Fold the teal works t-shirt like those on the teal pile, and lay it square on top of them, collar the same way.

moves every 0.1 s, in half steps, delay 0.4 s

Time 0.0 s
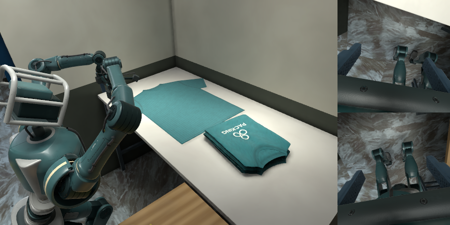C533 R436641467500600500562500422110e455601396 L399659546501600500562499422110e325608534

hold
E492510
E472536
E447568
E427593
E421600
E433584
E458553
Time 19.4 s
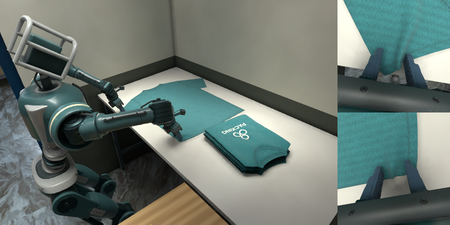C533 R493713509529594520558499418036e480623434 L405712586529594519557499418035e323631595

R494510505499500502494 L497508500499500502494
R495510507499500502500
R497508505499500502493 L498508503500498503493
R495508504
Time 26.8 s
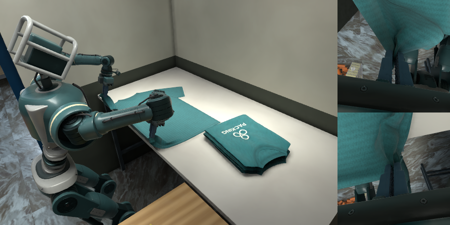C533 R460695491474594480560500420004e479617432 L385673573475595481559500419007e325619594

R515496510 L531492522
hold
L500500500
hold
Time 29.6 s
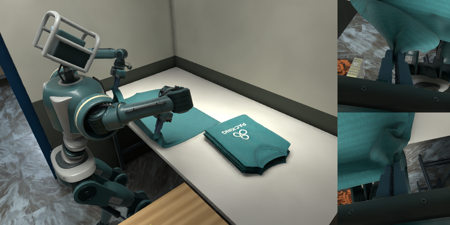C533 R466693496465590474560500420004e498616442 L400668584470593478559500419007e342618607

R493500495 L493500495 B504500500
L497498498
L498498499
hold
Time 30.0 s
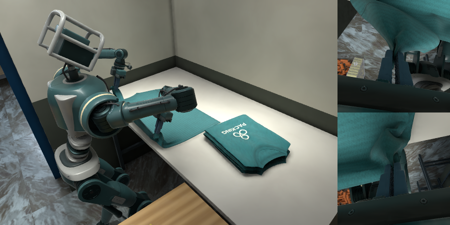C533 R466693496465590474560500420004e502616442 L400668584470593478559500419007e342619609

hold
R500500500
hold
hold
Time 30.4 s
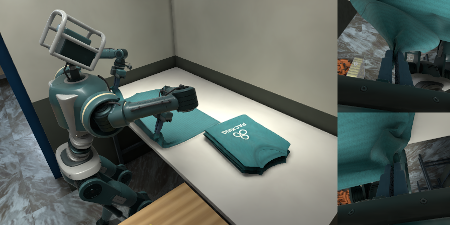C533 R466693496465590474560500420004e503616443 L400668584469593478559500419007e342619610

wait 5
R508504506495500507500 L520506514498500503500
R517506510492500511500 L539510528494500508500
R521510512490500515500 L548516532493500510500
R518510513490500515500 L547516531494500508500
R516508512488500513500 L542518530494500508500
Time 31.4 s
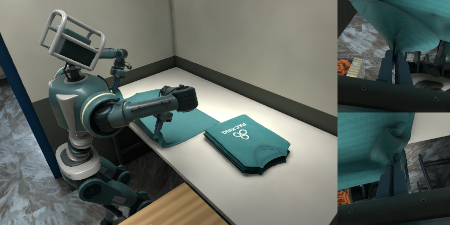C533 R466693496465590474560500420004e503616443 L399668584469593478559500419007e342619610

R516508512489500512500 L539518528494500508500
R515508510491500513500 L537520527496500509500
R516508509491500513500 L536522526496500509500
R514510508490500515500 L533522523494500508500e550504496
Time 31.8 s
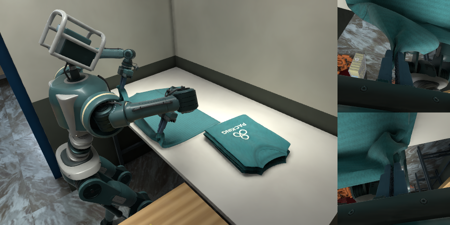C533 R470695498456584468560500420004e503620447 L409671590464589473559500419007e354618612

R511510508490500515500 L529522521494500508500
R510510507492500511500 L528524520497500505500
R510510507493500510500 L526528519498500503500
R510510507494500508500 L524530517
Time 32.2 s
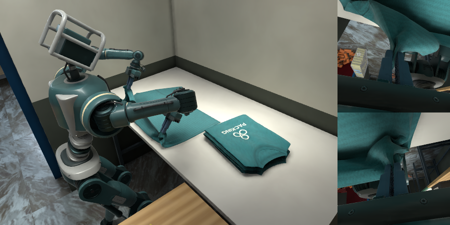C533 R473696501448576461559500420004e503625453 L417675596458585469559500419007e366620612

R510510507494500508500 L524530517499500502500
R508510506491500509500 L523532516
R508512506491498509500 L523534516500500503500
R508512506494498508500 L521536515500500503500
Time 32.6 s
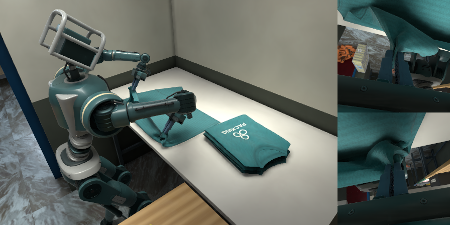C533 R475698502441568457559500419004e502629458 L423680600454582466559500420007e375622610

R509510504494500508500 L520538514499500502500
R508510503493500510500 L516540512499500502500
R507512505493500510500 L515542510499500502500
R505512503493500510500 L513544509499500502500
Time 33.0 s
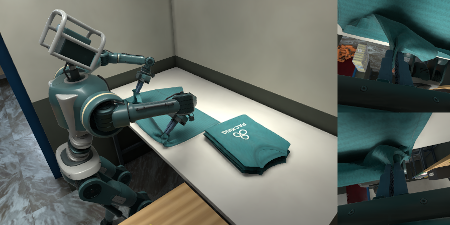C533 R477701504437561453559500420004e500634463 L429687604453581465559500420007e383626609

R503512502494500508500 L511540508499500502500
L507524505e521510491
hold
hold
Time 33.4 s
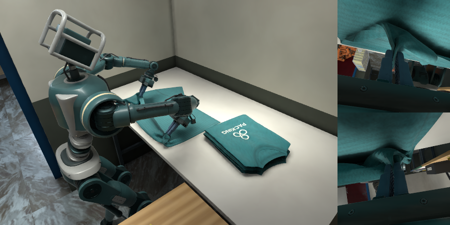C533 R479703505432554450559500420004e498639468 L432696606451579464560500420007e390632606

L500500500
hold
hold
hold
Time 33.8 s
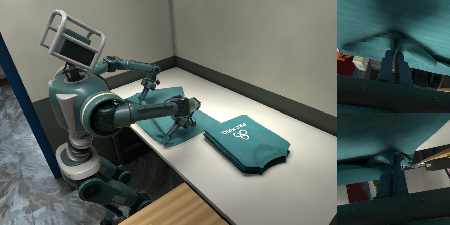C533 R479705505430550449559500419004e497642470 L434702607450579463560500420007e394635604

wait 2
R504502498499500502510 L500502500
R507504493499500502511 L500504500500500500508
R507504490 L500506500
R507502490500500500508 L500506500500500500511
R507502493e501494498
R507502493500500500507 L500504500500500500507
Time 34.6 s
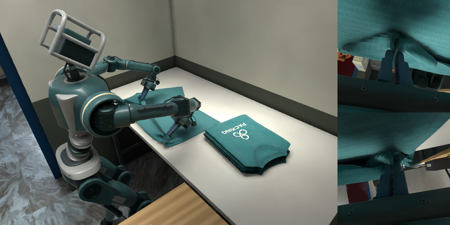C533 R479705505430550449559500419004e497642470 L434702607451579463560500420007e394635604

R507500493
R507500493500498500508 L500502500500500500508
R506502495
R506502495500500500507 L500502500500500500507
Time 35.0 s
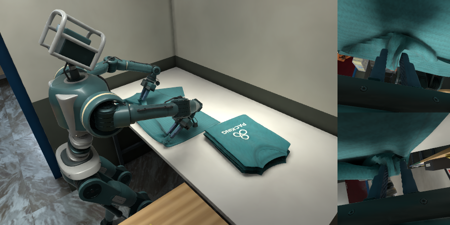C533 R481705503430550449559500419023e498642469 L434703607451579463560500420023e394636604

R506500495
R505500496500500500508 L500500500500500500507
R505500496
R505500496500500500507 L500500500500500500508
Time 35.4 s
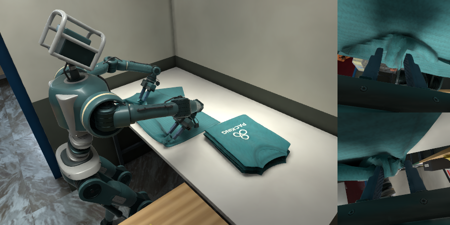C533 R482705502430550448560500420038e498641469 L434703607451579463560500420038e394636604

R506500499
R504500501501500498500
R504498501506500492500 L502498501502500497500
R508492503510500485500 L502494501506500492500
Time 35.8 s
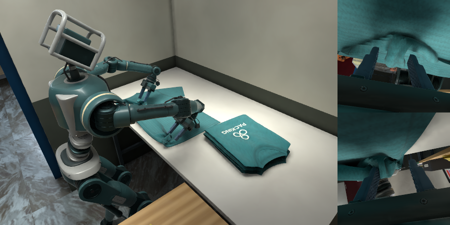C533 R484706501430550448560500420053e498641468 L434704607451579463560500420052e394636604

R509486504513500482500 L502486501507500490500
R513482507514500480500 L503480502507500490500
R517478510514500480500 L505476503507500490500
R518472513513500482500 L505472503507500490500
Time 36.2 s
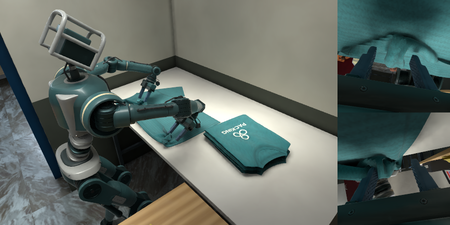C533 R485705500431552449559500420060e499640467 L434704608451579464560500420060e394636604

R520468514513500482500 L505468503507500490500
R521466515513500482500e503460482 L507464505507500490500
R521466515513500482500e502458484 L507462505507500490500e484472506
R520468514513500482500e502466487 L507464505506500492500
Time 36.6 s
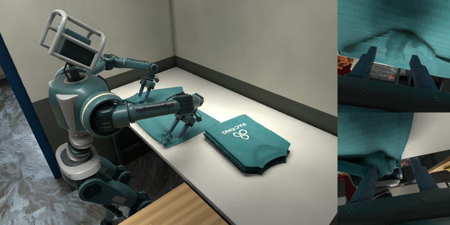C533 R488702502440566455560500420060e501633462 L435700608458585468560500420060e389632606

R512480511e500480490 L503478502503500495500
Re500492497
hold
R500500500500500500500
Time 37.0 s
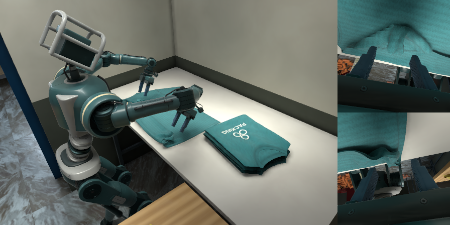C533 R492695505450578462560499420060e502625458 L436692609464589473560500420060e384626608

R498500499501500498489 L498500499500500500496
R478506507509500491500 L484506488505500493500
R454514516514500483479 L465512477510500485496
R440516521519500477500 L455514470513502482500
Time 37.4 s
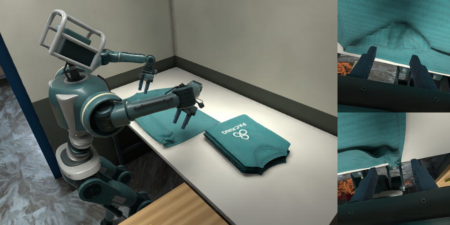C533 R494692506454581465560499420060e502622457 L436689609466591475560500420060e383624608

R442516520520502475486 L457516471514500480497
R451520514519502477500e497476493 L464518474513500482500
R457520511517500476486e497478498 L467520477513500482496
R465520507519500474500e497480498 L474522481513500482500
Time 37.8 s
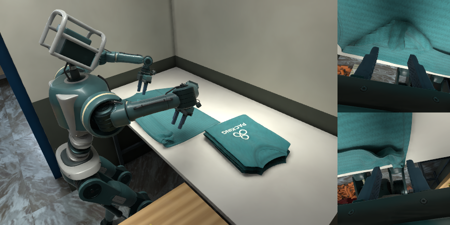C533 R489694508459586470560500420041e502621455 L433691607470593478559500420052e376624610

R473520503519500477496e500488490 L479522485513500482500
R482520497516500482500e499492494 L485524487510500485500
R487522493511500488500 L490526490507500490497
R492522494507500490500 L492528494505500493500
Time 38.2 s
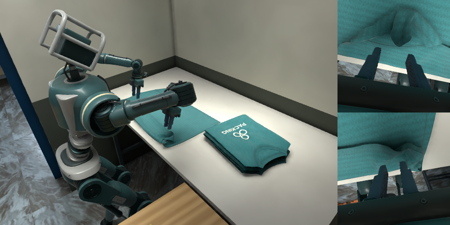C533 R478698512477596483559500420018e502616453 L425694601484598489559501419045e360624612

R493524493507500490500 L491530496503500495500
R493522495507500490500 L493532495503500495500
R495522497507500490500 L495532497505500493500
R498516499 L498522499
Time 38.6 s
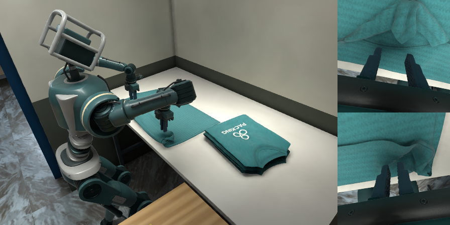C533 R474702512491599494559500420014e501614452 L421700599495600497559501420042e352626612

L500508500501500498497
L500502500500500500497
L500500500
hold
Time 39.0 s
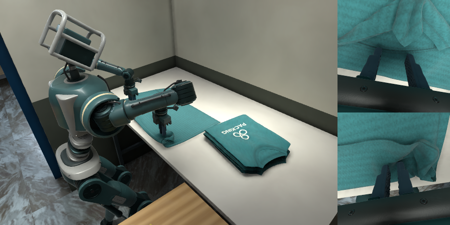C533 R473707511498600499559500420014e502615452 L420706598498600500560501420042e350628612

hold
R500502500 L500500500
R500504500 L500504500
R498508499 L500508500
R500510500502500501497 L500510500
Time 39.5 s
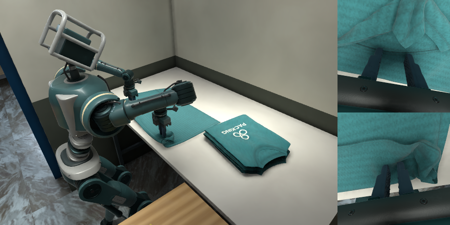C533 R472708511500600500559500420014e502616453 L420708598499600500560501420039e350629612

R500510500502500501496 L500510500
R500508500 L500510500e503498502
R500508500500500500503 L500510500e504496501
R500510500 L500508500
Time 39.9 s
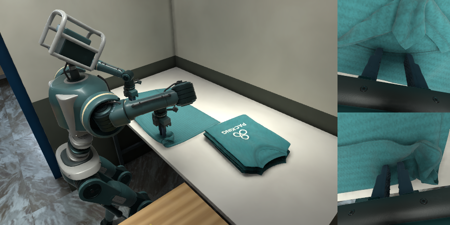C533 R472709511500600500559500420014e502616453 L420709598499600500560501420039e350629612

R500510500 L500508500
R500508500 L500510500
R500508500 L500510500
R500510500 L498510499
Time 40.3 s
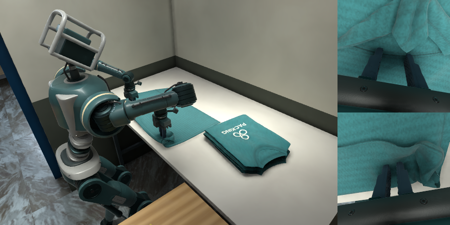C533 R472711511499600501559501420013e502617453 L420711598499600500560501420039e351629612

R500498500 L500500500
hold
hold
hold
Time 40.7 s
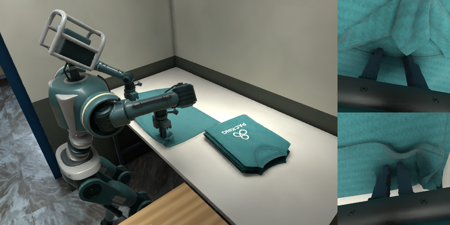C533 R472713511500600501560501420013e502619453 L420712598500600501560501420039e352629612

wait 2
R503498500498500499500 L502496501498502499500
R507496497 L507492505
R508498496 L510494507
R511500495 L513498509
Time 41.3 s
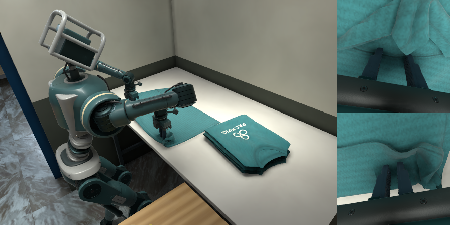C533 R472713511499600501559501420013e502618453 L420712598499600500560501420039e352630612

R512500494 L515500510
R514500490 L516500512
R515500489 L518500516
R518500488 L521500515
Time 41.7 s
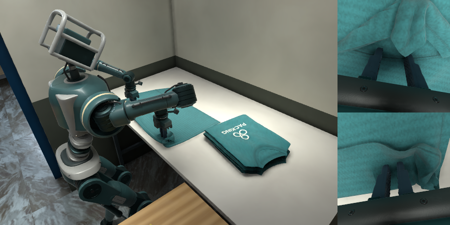C533 R473712510500600500559500420013e502618453 L421711599500600500559500419039e352629612

R518500488 L523500516
R519500487 L523500519
R521500488501500498500 L525500520
R521500488e503508472 L526500519
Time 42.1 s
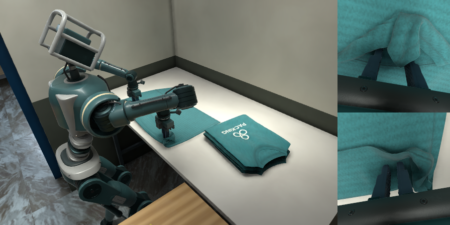C533 R477712508500600500560500420013e502618450 L425711602500600500559500419039e355629612

R521500488e503514472 L528500520501500498500
R522500486e502514470 L528500520
R522500486 L529500521
R522500486 L528500523
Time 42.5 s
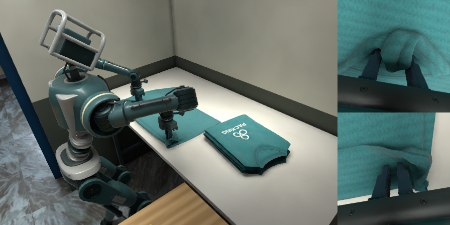C533 R481712505500600500559500420013e503618445 L430711606500600499559500419039e359630612

R524500487 L528500523
R523500489 L531500522e530498496
R521500491 L531500522e535496496
R520500492 L531500522
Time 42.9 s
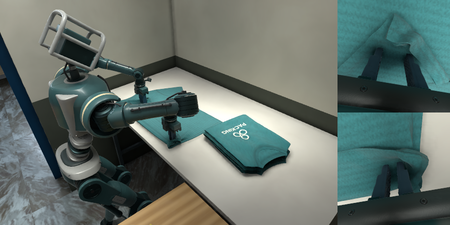C533 R486712502500600500560500420013e503621439 L436711610500600500559500419039e365630612

R519500494 L528500523
R521500495 L527500521
R520500497 L528500520
R516502499 L528500520
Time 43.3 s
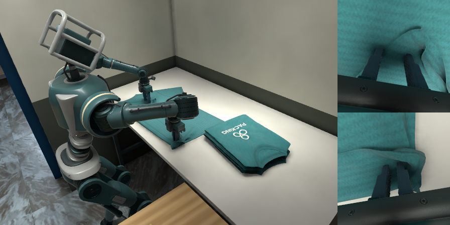C533 R490712500500600500559500420013e503620436 L442711614500600500559499419039e371630611

R516502502 L525500520
R514498505501500498503 L524498517
R514490508502500497500 L524490517505500496500
R517480510503500495500 L523480516507500493500
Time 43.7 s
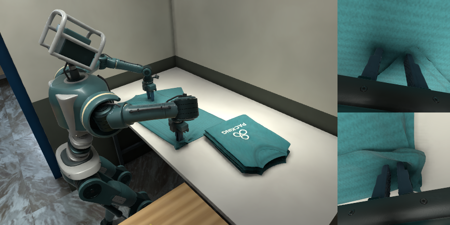C533 R495712499500600500559500420013e503621434 L449711619500600499559499419039e377632610

R518466513505500493500 L522466518507500490500
R518452513505500493504 L523456516508500489500
R520446514505500493500 L521450515508500489500
R518448516505500493500 L520450514507500490500e497474500
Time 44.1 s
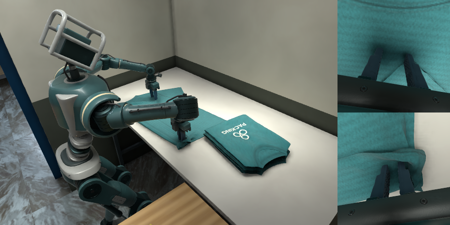C533 R498711500502600501559500420016e503621433 L454710623502600501559500419039e382633609

R510468510 L512468511
R505488503 L505488503501500498500
hold
hold
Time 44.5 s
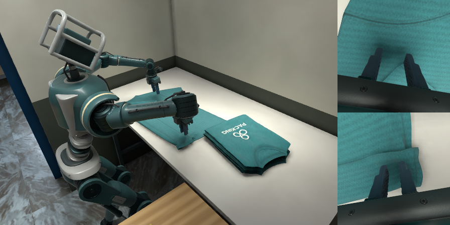C533 R502700503506600505559500420020e502617432 L459700627510599507559500419039e381629609

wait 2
B507501498
B521502495
B537502491
B548503489
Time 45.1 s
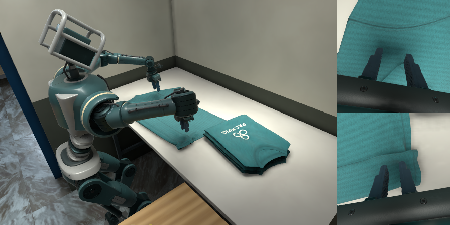C533 R503698504507600505559500420020e502615431 L460697627511599508559500419039e381627609

B552504488
B549504488
B540503490
B525501494
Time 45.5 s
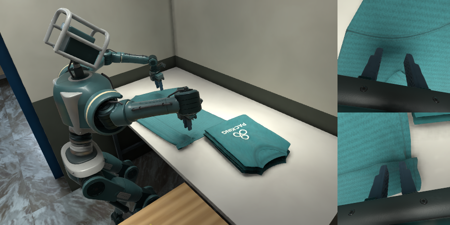C533 R507697506508600505559500419020e507615435 L465697630512599508558500419039e389627614

hold
hold
hold
hold
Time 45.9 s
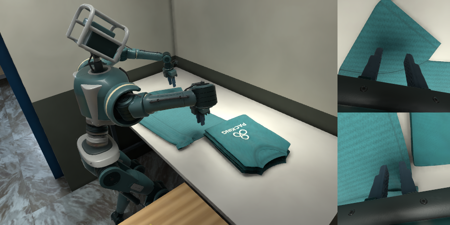C533 R527698516507600505555500417020e522615444 L490697642512599507555500416039e410627627

hold
hold
R506494509499514502500 L501498503499514502500
R513490517500526504503 L503498507498526506500
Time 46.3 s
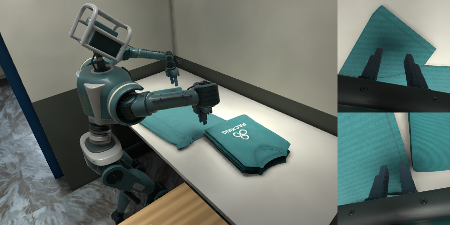C533 R528697517508600505555500417020e523615445 L491697643512599508555500416039e412627628

R515492524500532504500 L505500508498532506500
R517494522498532503505 L503500507498532506500
R518494521498532503500 L502498508498532506500
R518494521500532504507 L504498509498530506500
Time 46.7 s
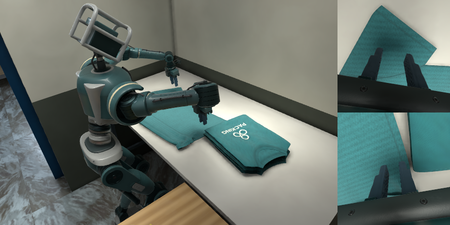C533 R529697517507600504552500414020e523615445 L492697643512599507551500414039e412627628

R519496522500532504500 L504498509498530506500
R519498522500532504506 L505500508500532507500
R522498521501530503500 L504500509500532507500
R523498520501530503500 L504500509498532506500
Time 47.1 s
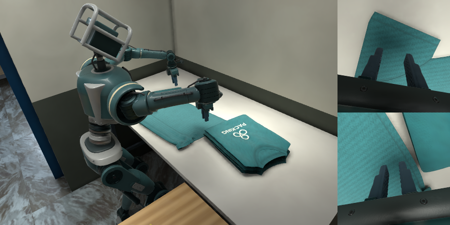C533 R532696522505600502533500406020e524614451 L492697644509600504532501405039e416628627

R523498520498532503500 L504498509498532506500
R523500520498532503503e499496528 L505500508498532506500
R523502520501534503500 L504502509500534504500
R526502519500536500500 L504502509499536502500e514500492
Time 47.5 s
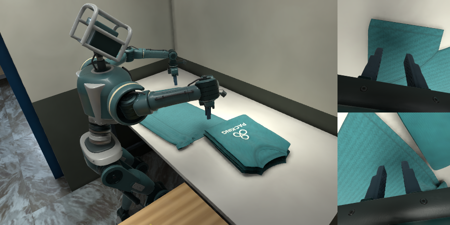C533 R537695527502600501506501400028e525615456 L493697647504600501506501400039e420629625

R526506519500536500500 L504504509500536500500e513496494
R528510520500536500500 L505506510500536500500e510502492
R529512518500536500500 L505508510500536500500
R529514518500536500503 L504510512500536500500
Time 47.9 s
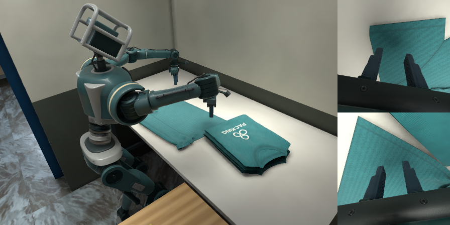C533 R541695531500600500482500402031e525615462 L494697648500600500481500402039e424630623

R531514518501536498500 L504512509500538500500
R531516518501538498503 L504514509500538500500
R531518518500536500500 L505514510500536500500
R530518517500534500500 L505512510500534500500
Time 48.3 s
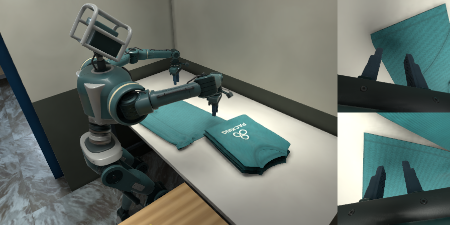C533 R547696535500600500459500409031e524617468 L495698650500600499459499409039e427631621

R519512512500522500500 L503508507500522500500
R507504504
hold
hold
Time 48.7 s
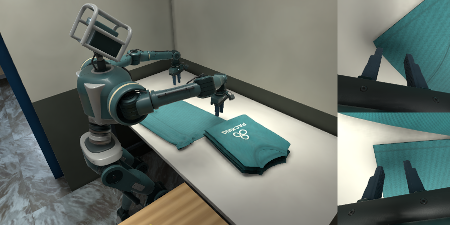C533 R554700539500600500433500426035e524621475 L496701653500600500433500426039e430634620

R501512498 L499510502
R502524497 L499522502
R502530497 L499528502502500501500
R504530498501500498500 L499526502
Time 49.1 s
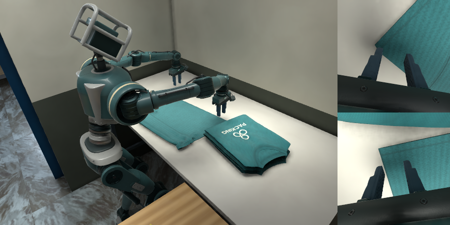C533 R556702540500600500426500433035e523623477 L496702654500600500426500433039e431635619

R504530498 L498524503
R501528498 L498522503
R500516500 L500516500
hold
